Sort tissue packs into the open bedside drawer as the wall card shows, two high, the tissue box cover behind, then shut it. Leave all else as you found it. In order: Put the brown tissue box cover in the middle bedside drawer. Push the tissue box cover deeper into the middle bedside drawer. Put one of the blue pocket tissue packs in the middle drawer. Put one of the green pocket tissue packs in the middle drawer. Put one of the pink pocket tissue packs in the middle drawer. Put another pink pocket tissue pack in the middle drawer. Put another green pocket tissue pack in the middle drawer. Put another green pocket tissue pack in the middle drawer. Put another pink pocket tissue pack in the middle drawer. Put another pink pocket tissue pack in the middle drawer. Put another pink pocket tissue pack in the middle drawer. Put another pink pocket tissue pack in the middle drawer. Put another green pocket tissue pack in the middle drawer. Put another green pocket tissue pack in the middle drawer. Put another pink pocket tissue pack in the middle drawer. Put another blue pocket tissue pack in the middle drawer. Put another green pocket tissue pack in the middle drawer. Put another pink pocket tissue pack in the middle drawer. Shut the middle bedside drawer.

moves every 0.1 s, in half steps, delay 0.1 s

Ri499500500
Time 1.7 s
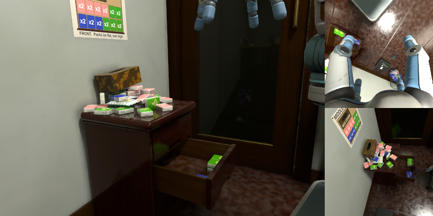C514 R537483380500600500427500431161t500407658i593500658m500593658r407500658e603438401

hold
Ri482500506
Ri482500506
Ri482500505
Ri481500504
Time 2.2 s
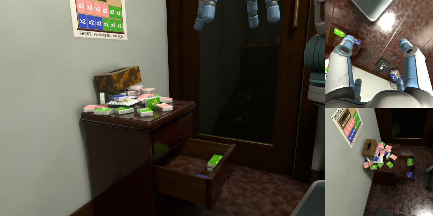C514 R537483380500600500427500431161t500407658i579500662m500593658r407500658e603438401

Ri481500503
Ri481500502
Ri481500501
Ri481500500
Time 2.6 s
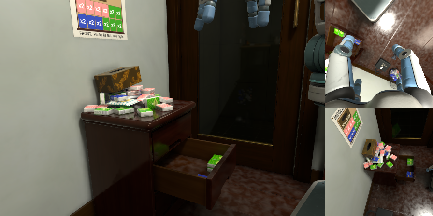C514 R537483380500600500427500431161t500407658i558500666m500593658r407500658e603438401

Ri481500499
Ri482500498
Ri482500497
Ri482500496
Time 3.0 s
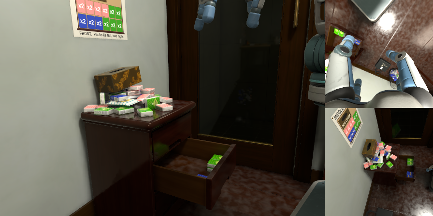C514 R537483380500600500427500431161t500407658i537500665m500593658r407500658e603438401

Ri482500495
Ri483500494
R500502500i483500493e504488502
Ri484500492e506476503
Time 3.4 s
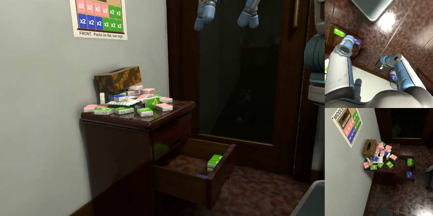C514 R537483380500600500427500431161t500407658i517500659m500593658r407500658e603438401

Ri484500492e507468505
Ri485500491e507466505
Ri485500490e507462505
Ri486500489e507458505
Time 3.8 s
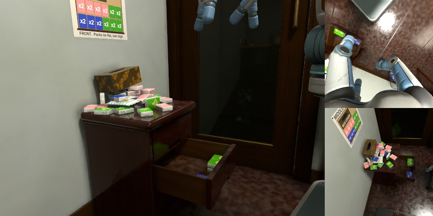C514 R537483380500600500427500431161t500407658i499500650m500593658r407500658e604432402

Ri486500489e505458505
Ri489500489e505458505
Ri492500491e504462502
Ri495500493e502466502
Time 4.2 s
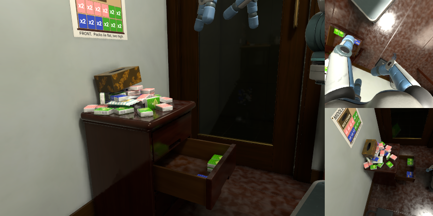C514 R537483380500600500427500431161t500407658i484500638m500593658r407500658e605423403

R500498500i496500494e502474502
Ri497500494e502480502
Ri498500494
Ri498500495
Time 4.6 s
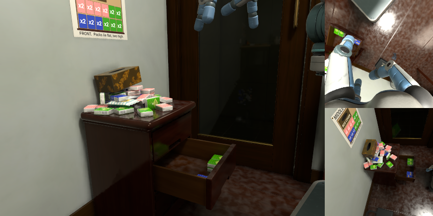C514 R537483380500600500427500431161t500407658i479500630m500593658r407500658e606417403

Ri499500495
Ri499500494
Ri499500494
Ri499500494
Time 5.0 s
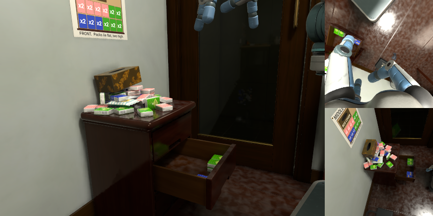C514 R537483380500600500427500431161t500407658i477500624m500593658r407500658e606417403

Ri499500494
R503500512500502500500i499500494
R507500527500506500500i499500494
R511502556500510500500i499500494
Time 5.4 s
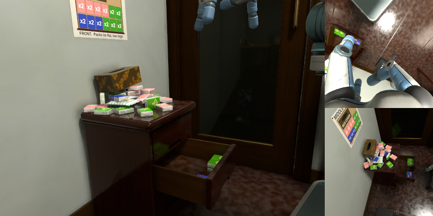C514 R537483382500600500427500432161t500407658i476500617m500593658r407500658e606417403

R514504580500514500500i499500494
R517506597500518500500i500500494
R518506603500520500500i500500494
R520506605500522500500i500500494
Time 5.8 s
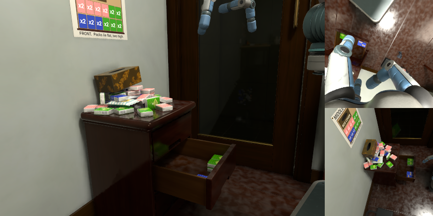C514 R541484399500600500420500441161t500407658i475500610m500593658r407500658e611417409

R521506607500522500500i500500494
R521506607500520498500i501500494
R520506605502520498500i501500494
R520506605502520500500i501500495
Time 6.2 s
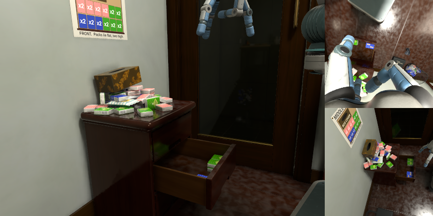C514 R545485421500600499411500454161t500407658i476500603m500593658r407500658e617417416

R520506605502520500500
R519506607500520500500
R518508605500520500500i500500499
R520506605502522500500
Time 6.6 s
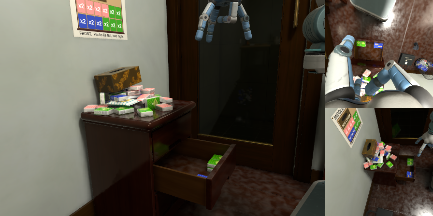C514 R549487444500600499406500467161t500407658i476500599m500593658r407500658e618417422

R520506605502522500500
R520506605502520500500
R519508607500520500500
R520508605500520500500
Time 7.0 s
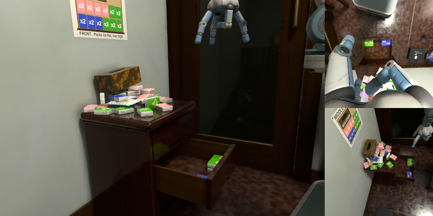C514 R553488466500600500402500482161t500407658i476500598m500593658r407500658e617417430

R520506605502520500500
R518506601502520500500
R517506595502520500500
R515506576502516500500
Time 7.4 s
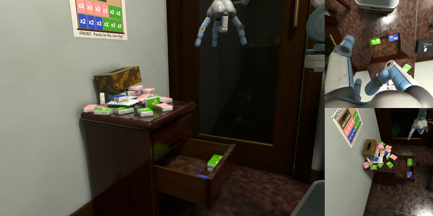C514 R557489488500600499400500496161t500407658i476500598m500593658r407500658e613419441

R510502550502510500500
R505500525
hold
hold
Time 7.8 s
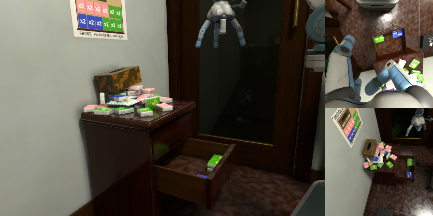C514 R559490497500600500400500503161t500407658i476500598m500593658r407500658e611420447

R498500500500500500500
hold
R500500500
Rt500505499m500501498r499500498
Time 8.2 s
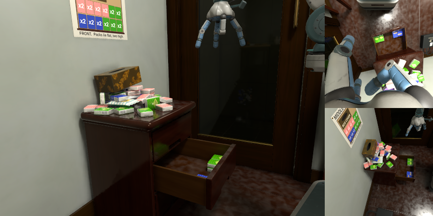C514 R559490497500600500400500503161t500407658i476500598m500593658r407500658e611420447

Rt500520505m500486504r514500504
Rt500530507m500482506r518500506
Rt500532504m500482505r518500505
Rt500523501m500482504r518500504
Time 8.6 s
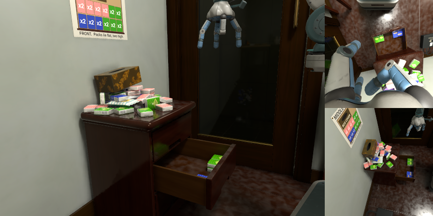C514 R559490497500600500400500503133t500429663i476500598m500581661r419500661e611420447

Rt500515498m500485502r519500503
Rt500513496m500487501r519500502
Rt500511496m500490500r519500501
Rt500510496m500492500r519500500
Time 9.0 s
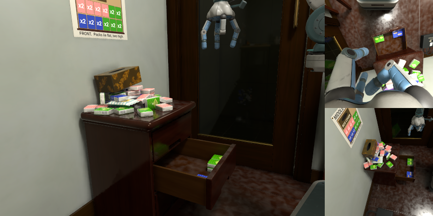C514 R559490497500600500400500503094t500452661i476500598m500564664r439500665e611420447

Rt500505498m500493499r518500499
Rm500493499r518500498
Rm500494499r518500497
Rm500494499r518500496
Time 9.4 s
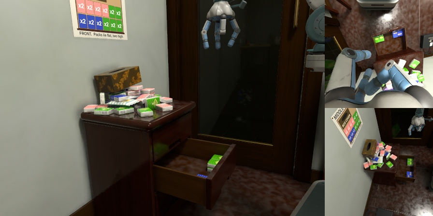C514 R559490497500600500400500503078t500459658i476500598m500556663r460500664e611420447

Rm500494498r518500495
Rm500495498r517500494 B505500503
Rm500495498r517500493 B516500510
Rm500495498r516500493 B529501519
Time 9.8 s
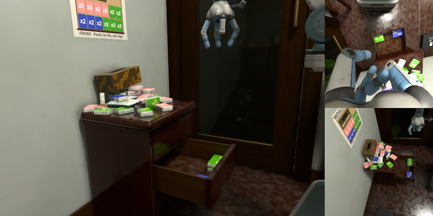C514 R558490498500600500400500502072t500459658i476500598m500549661r481500658e610420448

Rm500494498r516500492 B541501528
R498502498m500494498r515500491 B551501532
R498502500m500495498r515500490 B557502536
Rr514500490 B560502540
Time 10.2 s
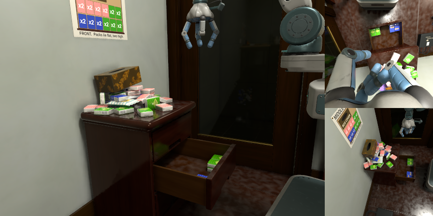C514 R535490502500600500400500494065t500459658i476500598m500543659r499500649e594420455

Rr512500490 B561502539
R500500500r509500491 B559502536
Rr507500492 B553502534
Rr506500493 B544501528
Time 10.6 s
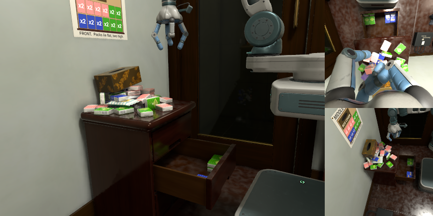C514 R503490503500600500402500482063t500459658i477500598m500541658r510500640e568420465

Rr505500493 B533501520
Rr505500493 B521501512
R502498500r505500493 B508500505
Rr505500493
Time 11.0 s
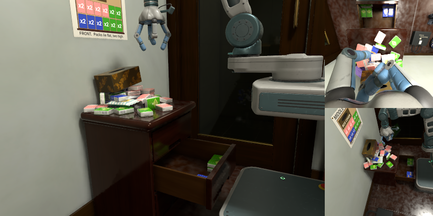C514 R488490503500600500403500476063t500459658i477500598m500541658r513500634e552420468

Rr504500494
hold
hold
R500500500r503500496
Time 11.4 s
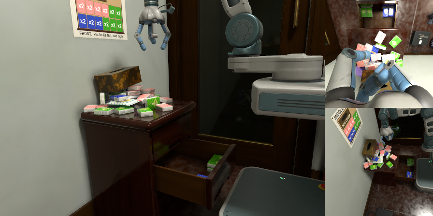C514 R488490503500600500403500476063t500459658i477500597m500541658r514500631e552420469

R491502505500506502500
R480502512502516504500
R465504520501526508500
R454506527503532512500
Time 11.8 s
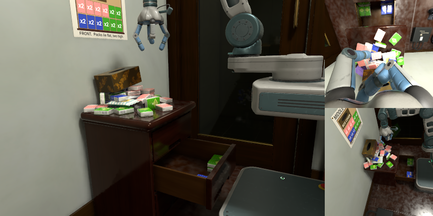C514 R486490505498600501401498484063t500459658i477500597m500541658r515500630e550421469

R450506530503536512500
R450506528503536512500
R448506530502536514500
R450506530502536514500
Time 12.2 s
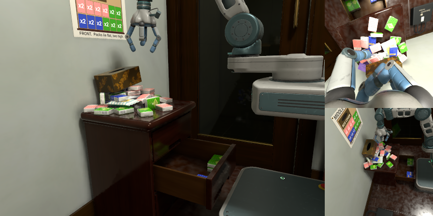C514 R475492511490599504401490509063t500459658i477500597m500541658r515500630e545424472

R450506530502538514500
R450506528503538512500
R448506530503536512500
R450506528503534512500
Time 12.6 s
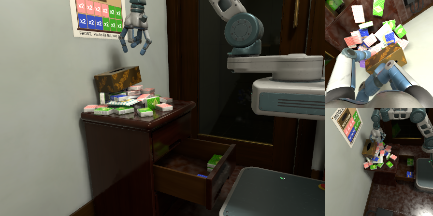C514 R464493517483598509409481536063t500459658i477500597m500541658r515500630e539428475

R461506523503528512500
R472504515503520508500
R485500506502510504500
hold
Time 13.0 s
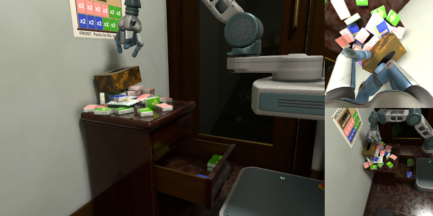C514 R456494522479597513418475552063t500459658i477500597m500541658r515500630e533432477

hold
hold
R500500500
hold
hold
R500500502
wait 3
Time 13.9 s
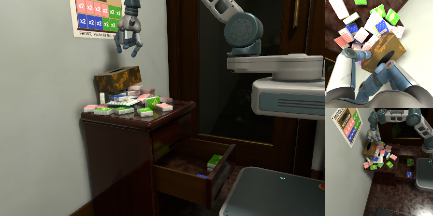C514 R456494522478597514418474552063t500459658i477500597m500541658r515500630e533432477

R496514503500502500500
R489534509
R482560514500504500500
R478574517502504502500
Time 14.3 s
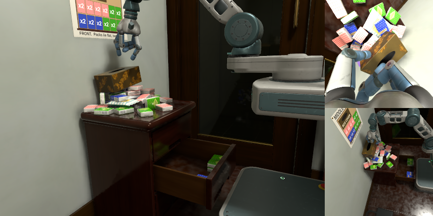C514 R455499523479597514419475552063t500459658i477500597m500541658r515500630e531433477

R478576517502504502500
R480566514
R487550508500502500500
R491534505
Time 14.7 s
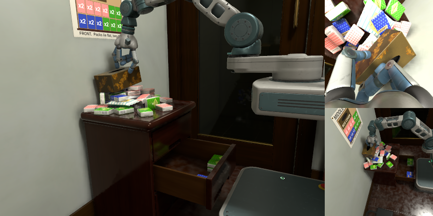C514 R450514526478597515420474554063t500459658i477500597m500541658r515500630e526439480

R496516503
R498506502
hold
hold
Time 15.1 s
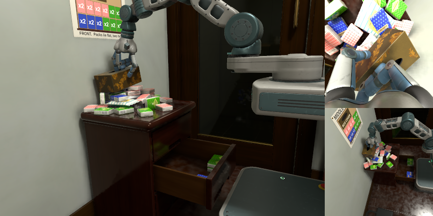C514 R449517527478597515420474555063t500459658i477500597m500541658r515500630e525441481

hold
Rt500514501m500493501
Rm500493501
Rt500515500m500493501
Rt500517498m500492501
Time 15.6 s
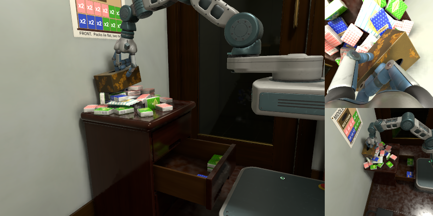C514 R449517527478597515420474555047t500470659i477500597m500536659r515500630e525441481

Rt500517496m500491500
Rt500518496m500492501
Rt500520492m500489499
R500498500t500519491
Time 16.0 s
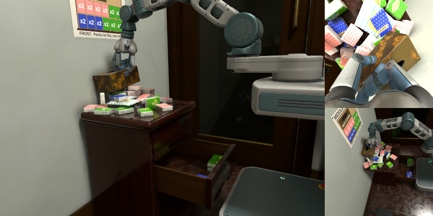C514 R449517527478597515420474555039t500481659i477500597m500539662r515500630e525441481

Rt500515490
Rt500508492
Rt500502494
hold
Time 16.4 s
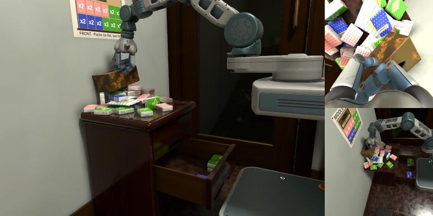C514 R449517527478597515420474555037t500486655i477500597m500542663r515500630e525441481

hold
R502486500t500494506
R502470498t500498505
R506454497t500502504
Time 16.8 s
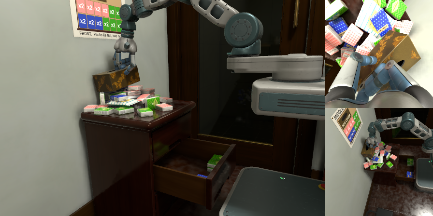C514 R450516527479597515420474555039t500478657i477500597m500536662r515500630e525441481

R513446492t500505502
R528448483t500509499m500491498
R541454475t500511495
R539466475
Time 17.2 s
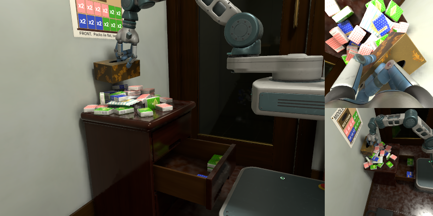C514 R454505524478596515420474555037t500478662i477500597m500534662r515500630e529436479

R530478482
R517492490t500500496
Rt500499496
Rt500498496
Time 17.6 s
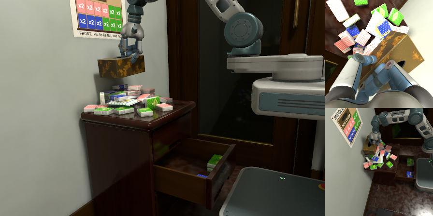C514 R459502521478596515420474555038t500478658i477500597m500535663r515500629e535430475

Rt500503495
Rt500508496m500490498
R507498495t500513497
R520500486
